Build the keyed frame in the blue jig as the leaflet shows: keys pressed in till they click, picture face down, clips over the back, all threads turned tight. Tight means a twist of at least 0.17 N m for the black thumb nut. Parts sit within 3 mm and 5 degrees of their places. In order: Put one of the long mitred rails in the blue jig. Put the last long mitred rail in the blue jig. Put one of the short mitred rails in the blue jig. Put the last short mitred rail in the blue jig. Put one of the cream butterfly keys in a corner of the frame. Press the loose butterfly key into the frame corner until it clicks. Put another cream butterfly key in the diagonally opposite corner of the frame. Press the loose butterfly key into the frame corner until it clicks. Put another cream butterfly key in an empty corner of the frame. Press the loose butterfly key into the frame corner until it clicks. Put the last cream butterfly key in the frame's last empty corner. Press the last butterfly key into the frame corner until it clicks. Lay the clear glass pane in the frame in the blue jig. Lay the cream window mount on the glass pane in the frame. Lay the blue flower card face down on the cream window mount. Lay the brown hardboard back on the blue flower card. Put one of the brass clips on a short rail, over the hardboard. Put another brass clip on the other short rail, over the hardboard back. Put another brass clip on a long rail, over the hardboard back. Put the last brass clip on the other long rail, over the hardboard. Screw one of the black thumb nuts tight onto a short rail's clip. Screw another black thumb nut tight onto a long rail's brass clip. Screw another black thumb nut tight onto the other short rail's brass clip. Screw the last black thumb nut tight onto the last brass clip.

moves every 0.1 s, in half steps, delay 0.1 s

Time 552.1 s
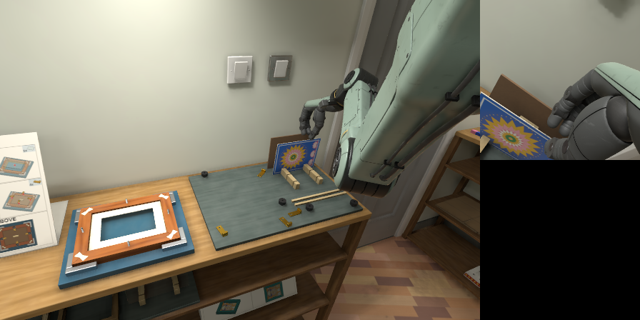C531 R568602466495599510463489592013t520540649i531572650m508572650r487548579e563566353

hold
hold
hold
R496514507
R492526514
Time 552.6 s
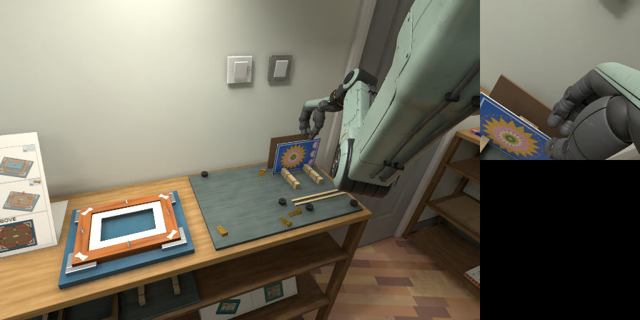C531 R568602466496599511463489592013t520540649i531572650m508572650r487548579e562566353

R494530510
R497528505502502501500
R499524502
R500518500
R500508500
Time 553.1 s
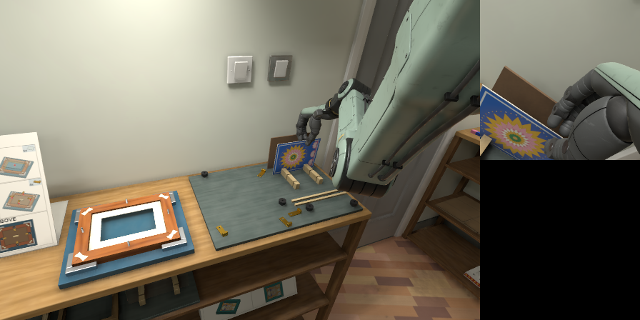C531 R567610468495599511464488593013t520540649i531572650m508572650r487548579e562566354

R500504500
hold
hold
Rt500503500i500498500m500497500
Rt500506500i500495500m500494500
hold
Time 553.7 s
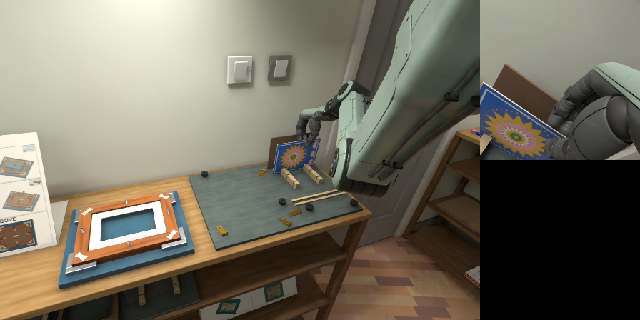C531 R567611468495599511464488593012t520540649i531572650m508572650r487548579e562566353

Rt500505500i500495500m500494500
Rt500505500i500495500m500495500
Rt500505500i500495500
Rt500503498i500499499m500498498
Rt500506497i499499498m499497497r500500497
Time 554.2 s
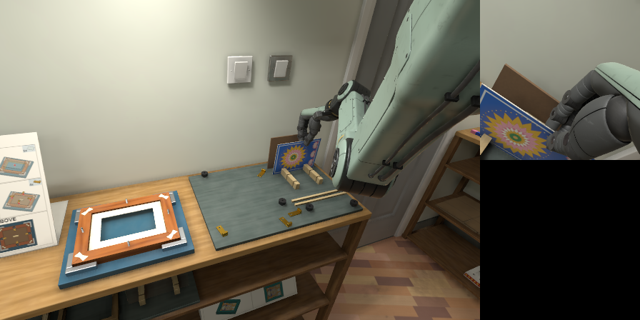C531 R567610468495599511464488593000t520547650i531564650m508564651r487548579e562566353

R500498500r500500496
R500486500t500507498i499497499m500496498
R500472500i500497500r500500497
R500464500t501506499r500500497
R500460500
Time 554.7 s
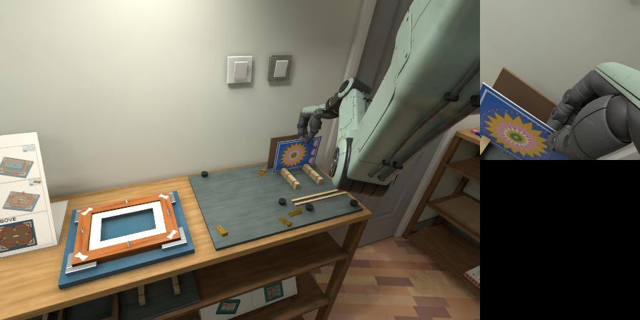C531 R567608468495599511464488593000t519548648i530564650m508564650r487548575e562566354

R500464500m499496499r500501497
R500470500
R500484500
Rr500501498
R498500499
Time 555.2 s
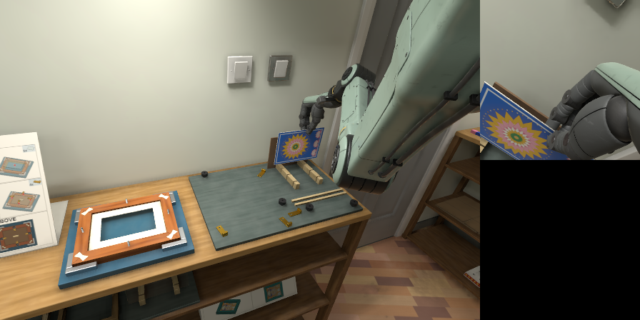C531 R567599468496599511464488593000t520548649i531565650m508564650r487549571e562565355

hold
R497500498
R480500487
R455498475
R430498462498502499500
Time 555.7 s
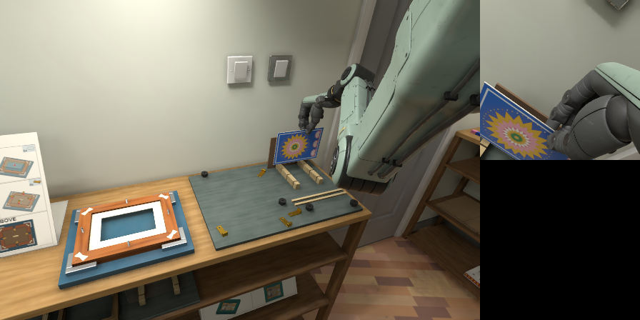C531 R565599467495599511464488593000t520548649i531565650m508564650r487550569e561566354

R412498453498504499500
R403498448
R403498448499502502500
R405498449499504502500
R406498450497504501500
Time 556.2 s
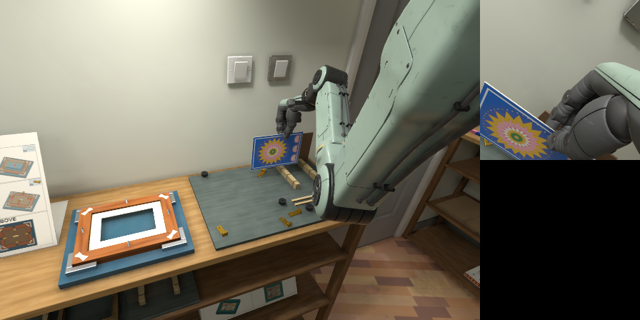C531 R542599455496599511466489594000t520548649i531565650m508564650r487550569e551574341

R405498449497502501500
R403498448497502501500
R405498449499502502500
R405498449499502502500
R406498447497504501500
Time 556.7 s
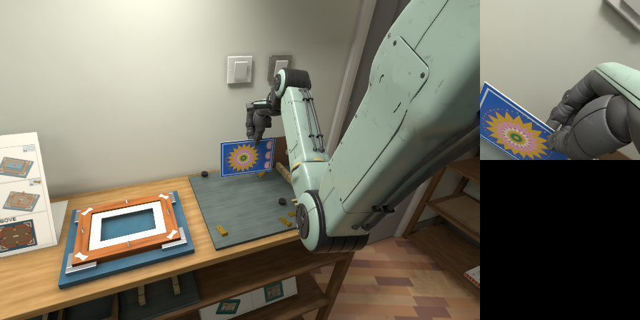C531 R516598440496599510470490595000t520548649i531565650m508564650r487550569e542578329

R405498449
R406498450499502502500
R405498449499502502500
R406498447497502501500
R405498449497504501500
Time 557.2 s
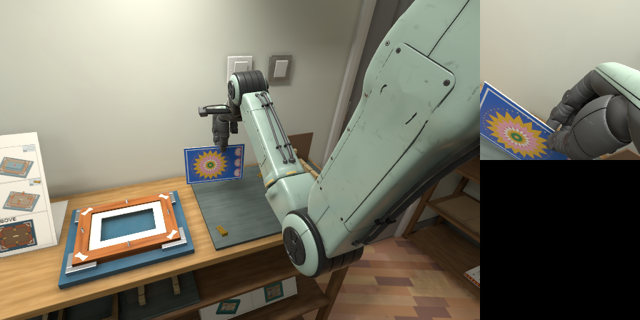C531 R490597426497600509473490596000t520548649i531565650m508564650r487550569e536580322

R405496449
R405498449499502502500
R405498449499502502500
R405498449497504501500
R405496449
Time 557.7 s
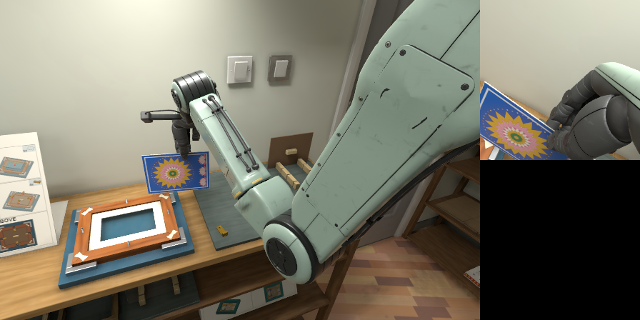C531 R464597412497600508476491597000t520548649i531565650m508564650r487550569e529579320

R406498447497502501500
R408500451499502502500
R416506453499502502500
R433516464499502502500
R456522476
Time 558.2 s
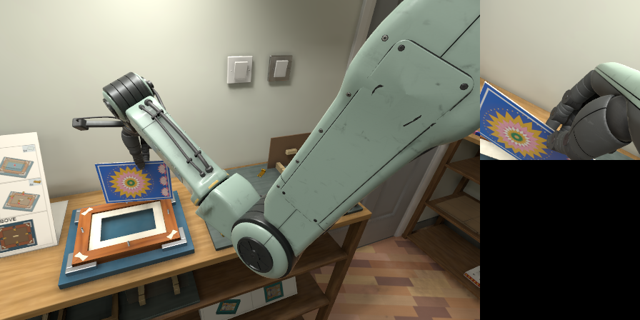C531 R438597398497600507479493597000t520548649i531565650m508564650r487550569e516576320

R480516487
R495504497
hold
hold
R500512500
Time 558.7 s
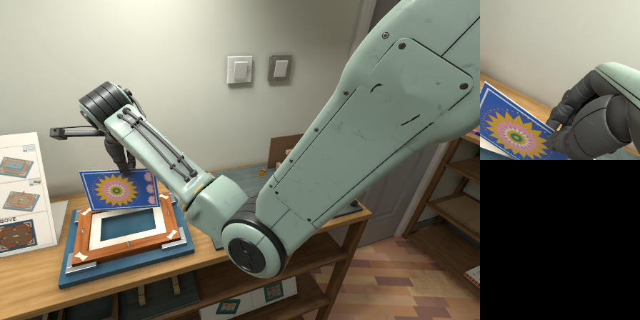C531 R432600394496600507479493598000t520548649i531565650m508564650r487550569e514575320

R499522502500498500500
R499518506506488501500
R498508511512478503500
R498504511514474504500
R498502511513474506500
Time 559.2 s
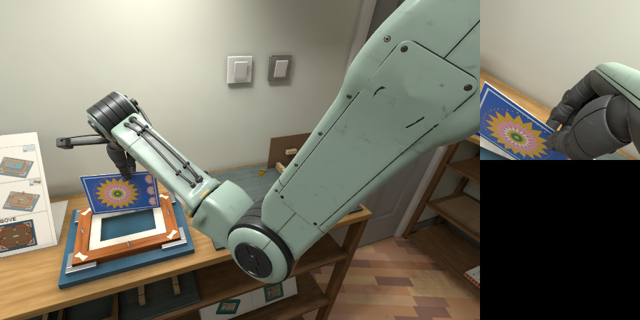C531 R431604396494599512469487594000t520548649i531565650m508564650r487550569e518577318

R501504503511484505500
R503504495510494504500
R504504490509500505500
R504504490507500504500
hold
